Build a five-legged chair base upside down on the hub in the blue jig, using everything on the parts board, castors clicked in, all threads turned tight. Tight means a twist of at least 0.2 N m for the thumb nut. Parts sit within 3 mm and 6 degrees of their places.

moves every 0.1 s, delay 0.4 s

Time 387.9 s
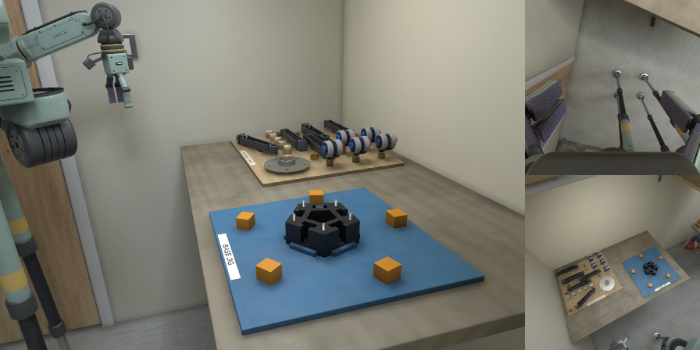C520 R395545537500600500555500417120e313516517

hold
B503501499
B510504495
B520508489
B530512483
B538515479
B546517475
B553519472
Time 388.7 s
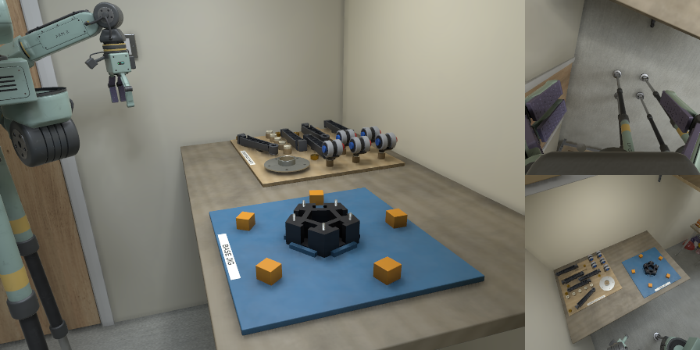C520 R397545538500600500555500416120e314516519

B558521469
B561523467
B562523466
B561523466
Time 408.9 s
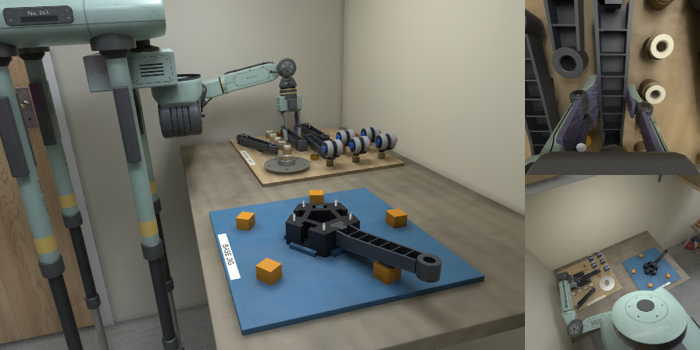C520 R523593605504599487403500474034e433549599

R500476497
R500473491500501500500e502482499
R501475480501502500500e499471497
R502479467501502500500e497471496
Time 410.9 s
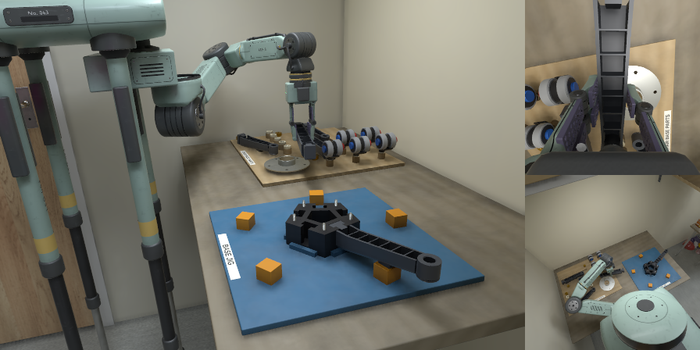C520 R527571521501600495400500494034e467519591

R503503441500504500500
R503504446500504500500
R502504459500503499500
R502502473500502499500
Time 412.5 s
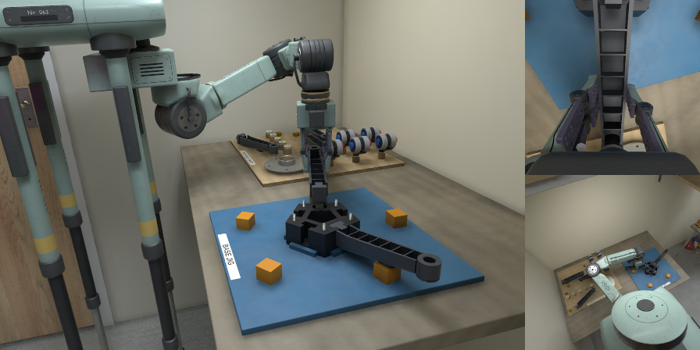C520 R530575465500600500400500506034e515520555

R500515500
R500516500
R500514500e501505501
R500510500e500502501
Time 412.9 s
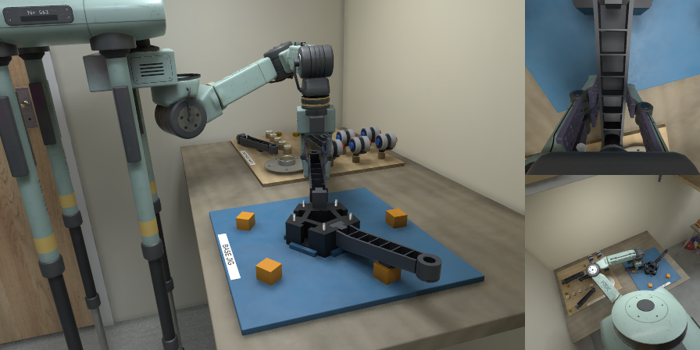C520 R530578465500600500400500506034e516522555

R500506500
hold
hold
R500501500500500500514
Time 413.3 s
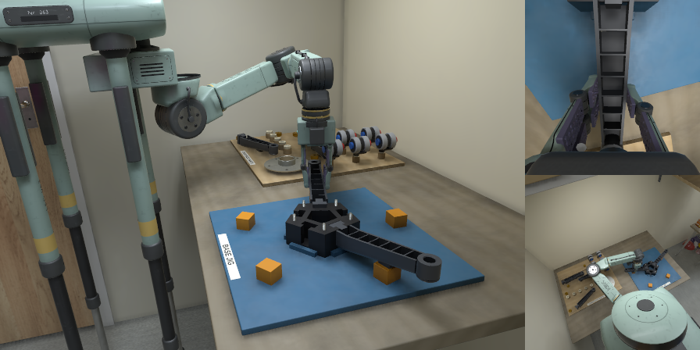C520 R530585465500600500400500506034e517525555

hold
hold
hold
hold
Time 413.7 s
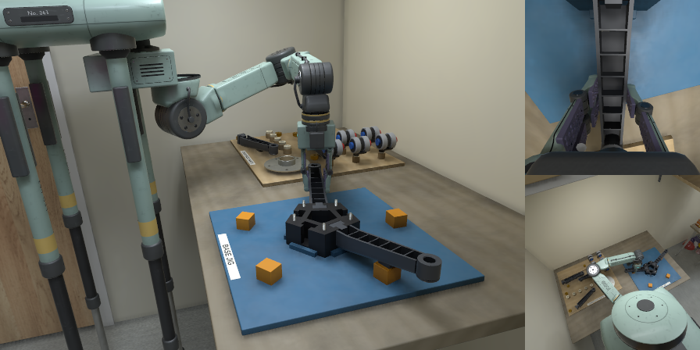C520 R530587465500600500400500506034e517525555

hold
R500499500
R500496500
R500491500
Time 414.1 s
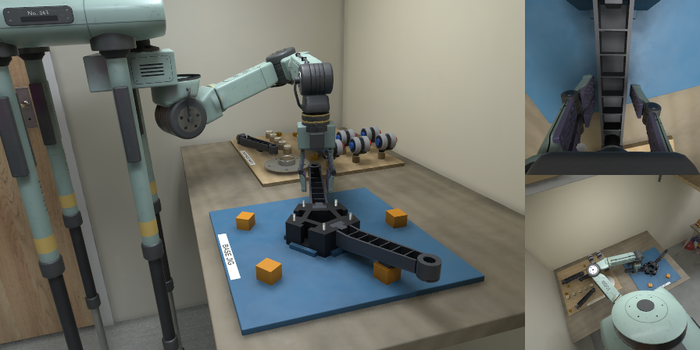C520 R530587465500600500400500506048e517525555

R500484500
R500478502
R501475509500499500500e491489507
R503475518499498500500e486491515
R505479532499497500500e479497527
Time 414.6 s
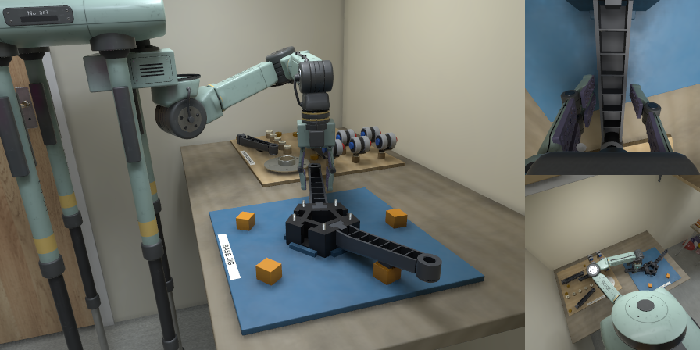C520 R530585465500600500400500506048e516525555

R507485544499496500500e472503537
R508489555498495501500e466509541
R509491559498495501500e462513542
R510493563498495500500e458515540
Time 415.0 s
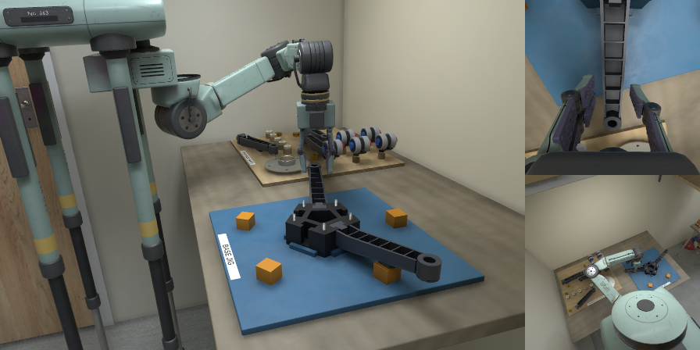C520 R530574470501600499400501504048e513521559

R509494562498495500500e459515534
R509496563499494500500e456508529
R510499563499494500500e454498523
R510501563499495500500e458502519
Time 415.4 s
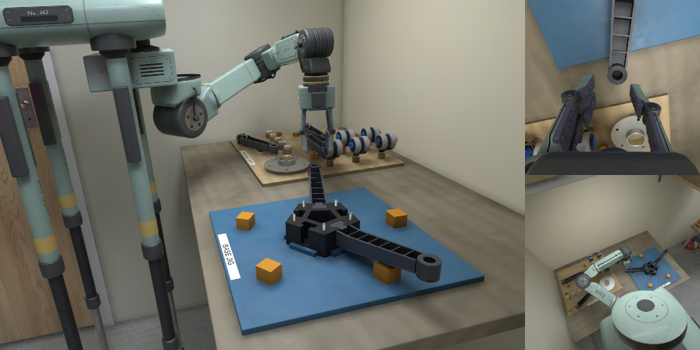C520 R534569493500600496400500497048e498524576

R510504562499495500500e464511517
R510509562498495500500e470517514
R510513561498495500500e471508510
R509517560499494499500e471500507
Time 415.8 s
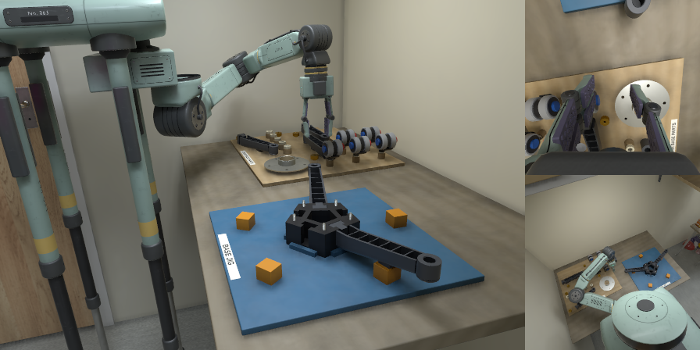C520 R538567520501600492401500489048e478528590

R509519556500495499500e480504505
R508523546500496499500e487514505
R507525537499497499500e492516504
R504521524500498500500
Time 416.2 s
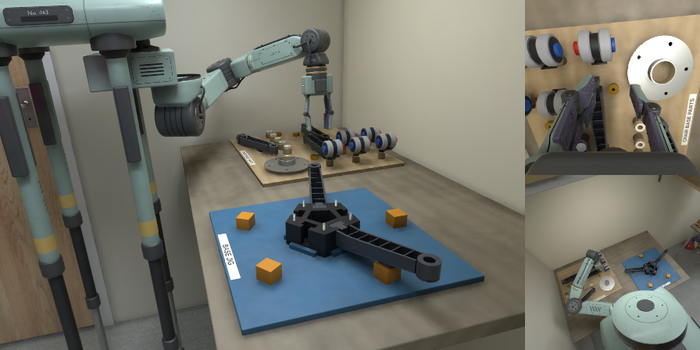C520 R542570548501599488402499482048e463533595

R502514511
R501508504
hold
hold
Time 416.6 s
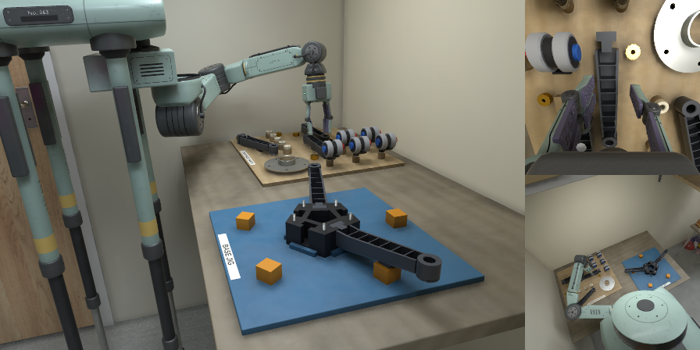C520 R545580569503599486403500475048e456538598

hold
hold
R501502500
R501505500499499499500
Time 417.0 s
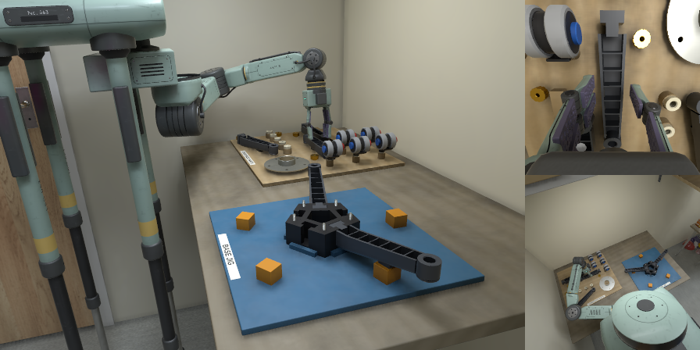C520 R545584572503599487403500474048e456540598

R500511500
R500515500
R500515500
R500514500
R500510500
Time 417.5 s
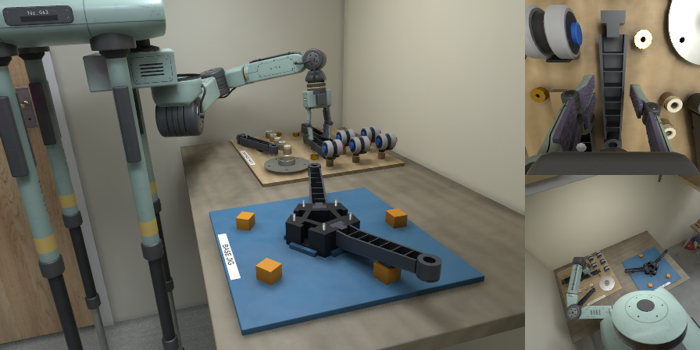C520 R545585572504599487403500474048e456541598

R500506499
Re499498500
hold
hold
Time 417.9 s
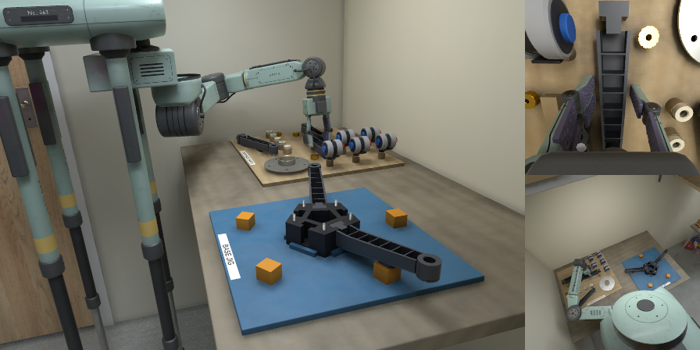C520 R545592572504599487404500473048e455545599

hold
R500500500500500500460
R500500500500500500460
R500500500500500500460
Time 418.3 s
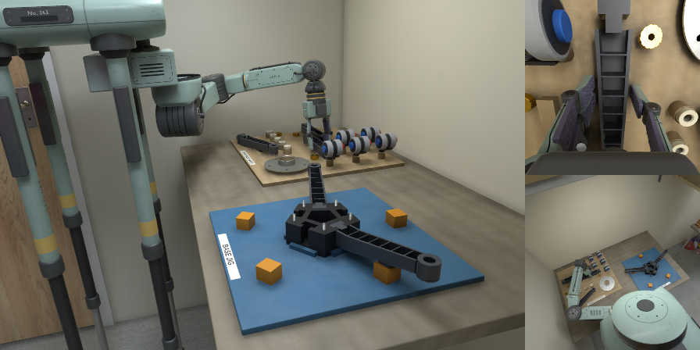C520 R545593572504599487404501473048e455545599

R500500500500500500460
R500500500500500500464
hold
hold
hold
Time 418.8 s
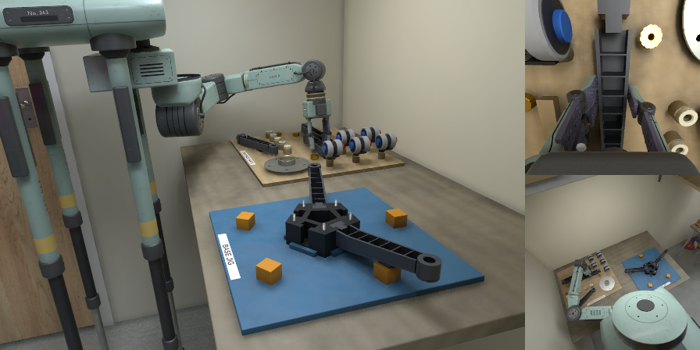C520 R545593572504599487404501473035e455545599

R500498500
R500496500
R500489500
R500481499
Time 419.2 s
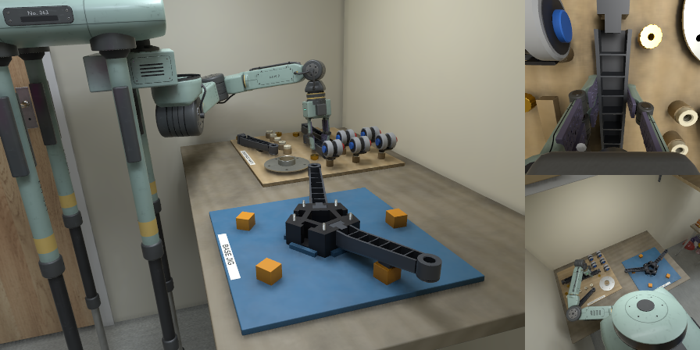C520 R545593572504599487404501473035e455545599

R499472496500499500500
R496463490501498500500e502478497
R492458480501496500500e500472496
R488460468501494501500e500472495
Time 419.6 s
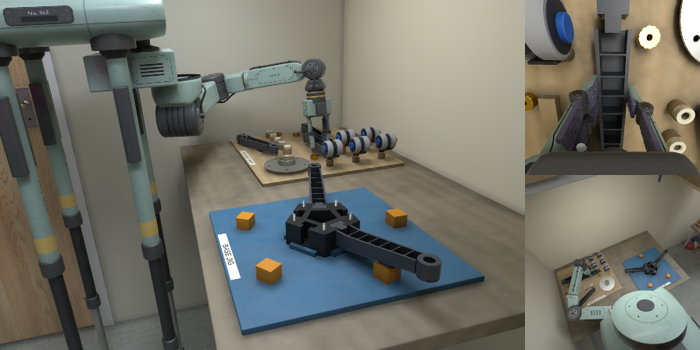C520 R545591572504599486404500473034e455544599

R484468458501491501500e500476495
R481477448501489501500e500476494
R479486442500489501500e503477493
R478492439500489501500e507478492
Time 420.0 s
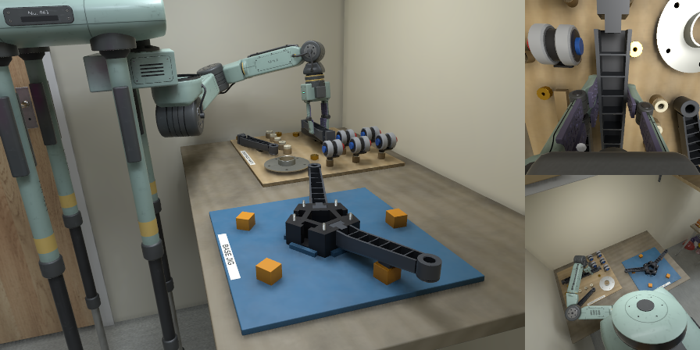C520 R543576567505599488405501470034e455535597

R477495437501488501500e513476489
R478498437501487501500e524486490
R480499435500487501500e536493488
R483500435500488502500e547496484
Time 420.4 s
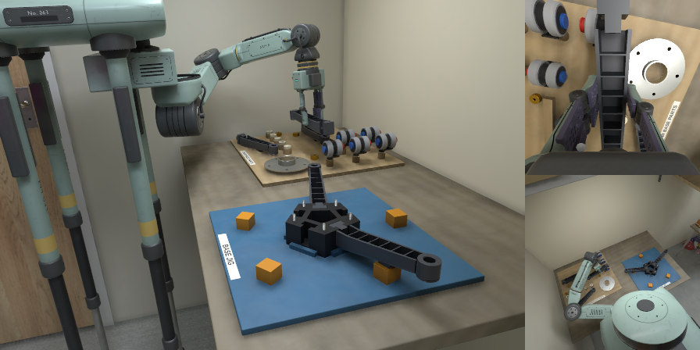C520 R535565545506599491410501456034e455524595

R486502435500488502500e557498477
R487503434500488501500e563501469
R485503435500488501500e563503462
R481505435500487502500e562503454
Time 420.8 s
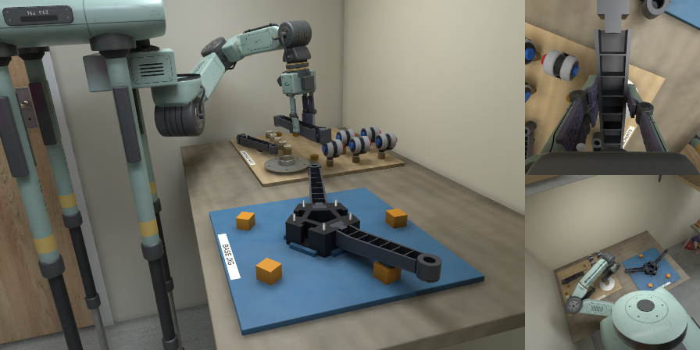C520 R526564517506600494420502439034e466516590

R476506437500487502500e557502448
R471506439500488501500e551503444
R468508441500488501500e547506438
R468509443500488502500e540507434
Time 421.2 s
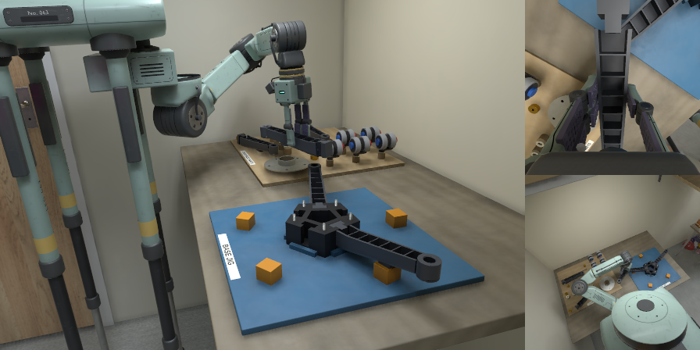C520 R520565489505600497433501426034e492515577

R472511446500489502500e530504436
R477513452500490502500e521503443
R483513462499492501500e517512454
R491510475499495501500e512515470
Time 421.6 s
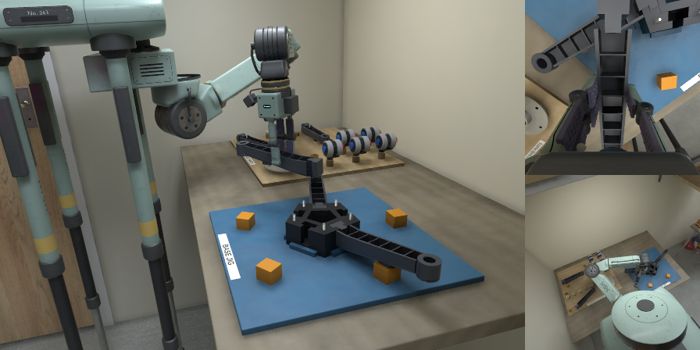C520 R507568462503600500449501414034e515516551

R496507487e506510484
R499503495
hold
hold
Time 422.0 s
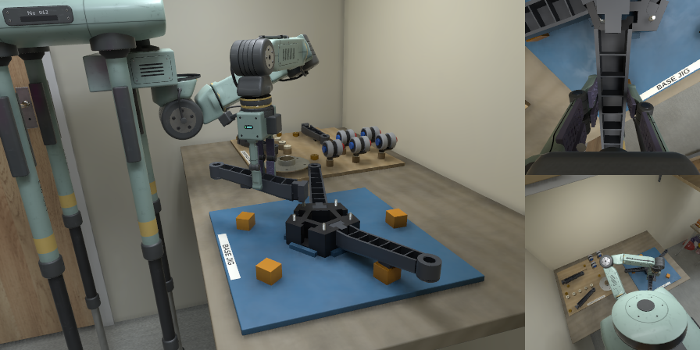C520 R497573441501600501462501407034e526518526

R500501500
R499502500
R499504500
R499506500
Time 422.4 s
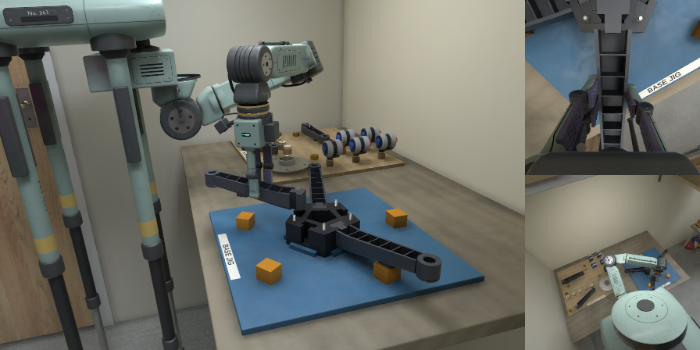C520 R496575438500600500464500407034e528521522

R499507500
R500508500
R500512500
R500515500
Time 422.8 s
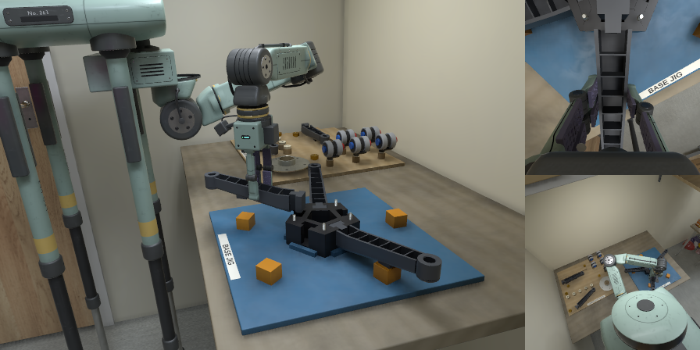C520 R496577438500600500464500407034e528521522

R500515500
R500514500
R500511500
R500507500
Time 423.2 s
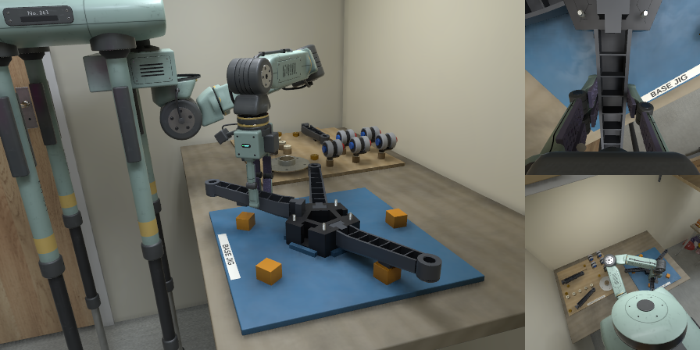C520 R496581438500600500464500407034e528523522

hold
hold
R500500500500500500500
hold
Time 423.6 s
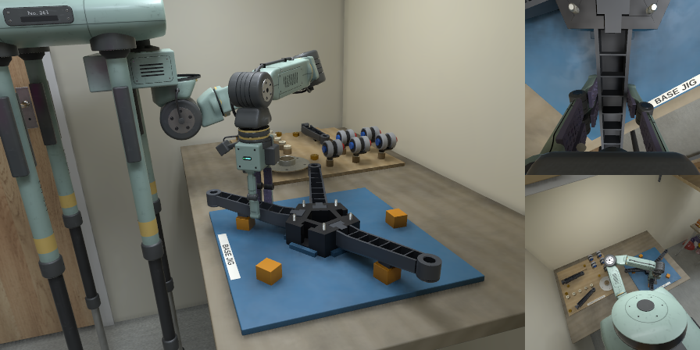C520 R496587438500600500464500407034e529526521

R500500500500500500514
hold
hold
hold
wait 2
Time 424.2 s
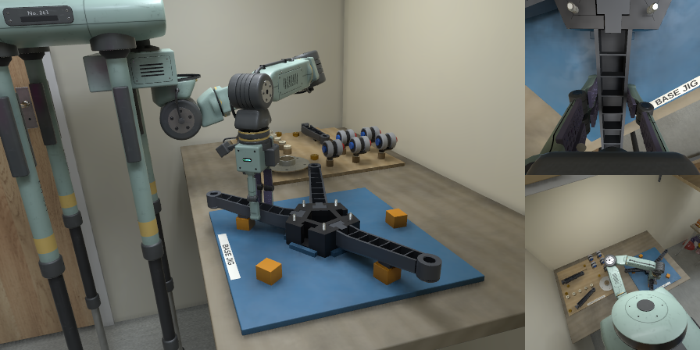C520 R496587438501600500464501407037e530527521

hold
R500496500
R500491500
R500484501e496488502
R501477503e495486505
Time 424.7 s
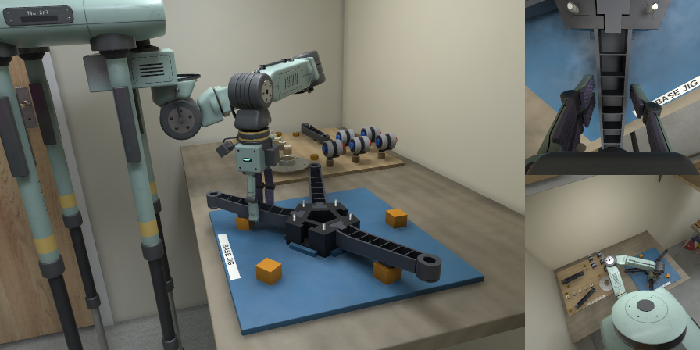C520 R496587438501600500464500407049e530527521

R504475512500502499500e495492514
R507478522500503500500e495498527
R515483536500505500500
R523488547500507499500
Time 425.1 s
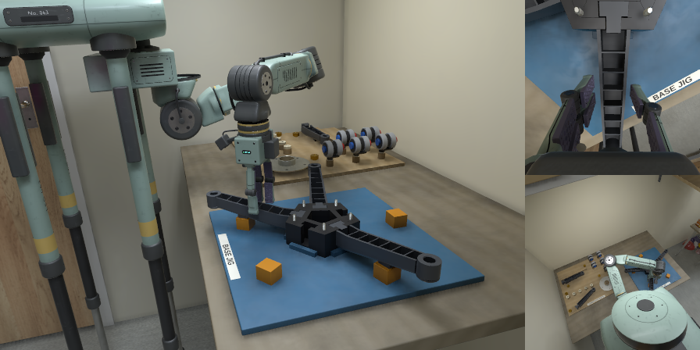C520 R496582438501600500464501407049e529524522

R529494553500509499500
R534496556500509499500e471510566
R534496558500509499500e460500566
R530496560500509499500e454500561
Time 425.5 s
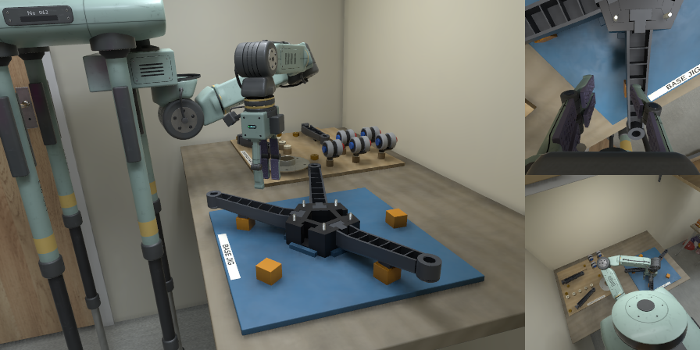C520 R501573450502600499458500409049e526523534

R524498561500509499500e449499554
R520499564500509499500e444501550
R513500565500509499500e440502544
R508502566500509499500e435502539
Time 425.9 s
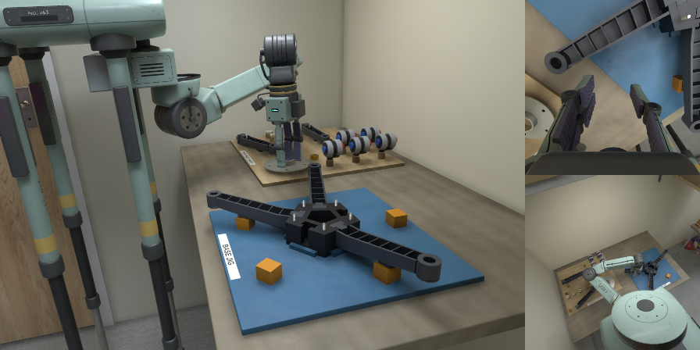C520 R515571475503600498446500416049e513528562

R502502567500509499500e434505532
R499503567500510499500e432503525
R500504566500510499500e439508518
R503504567501509499500e446505511
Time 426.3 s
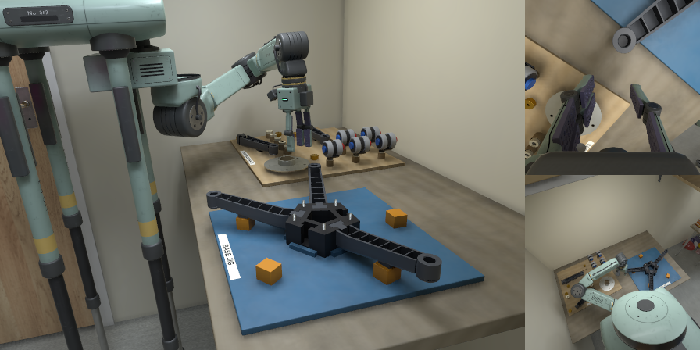C520 R522571504503600496435499424049e488530585

R509505565500509499500e459506506
R513505564500509499500e469504503
R516506564500509499500e477500501
R518506566500509499500e487504501
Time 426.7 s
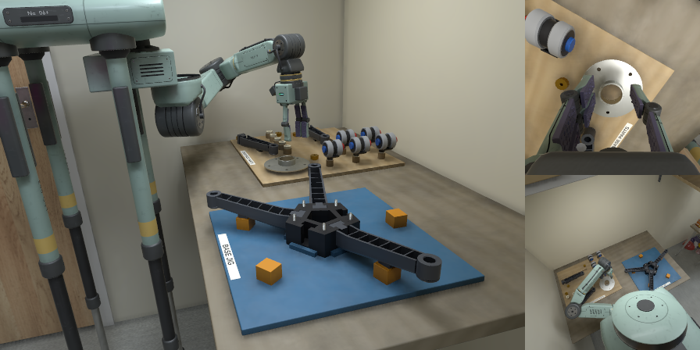C520 R522572533504600494425499434049e459533596

R518507565500509500500e498511502
R519509565501509500500e504512502
R519509563501509499500e509508501
R519508564500509499500e512505500
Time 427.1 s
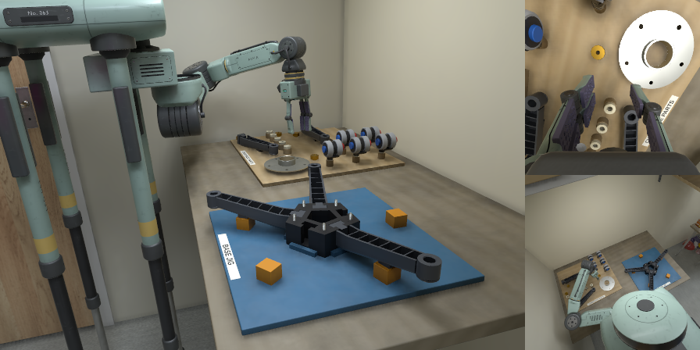C520 R527574562504600492416499445049e443535598

R519509564500509499500
R519509563500509499500
R517508556501508499500e526501498
R514508548501507499500e525498497
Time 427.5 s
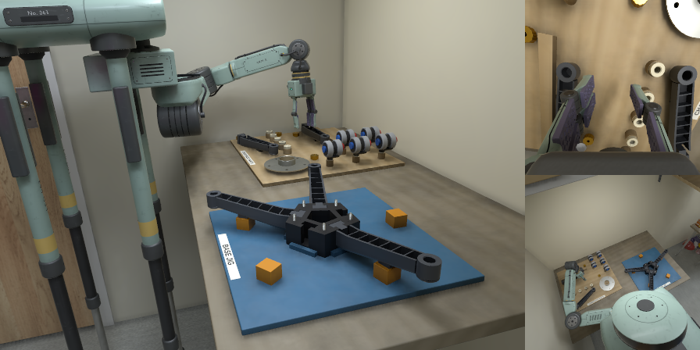C520 R535577590504599490410499457049e444539599

R511505534501505500500
R508504520501503500500
R506502509
hold
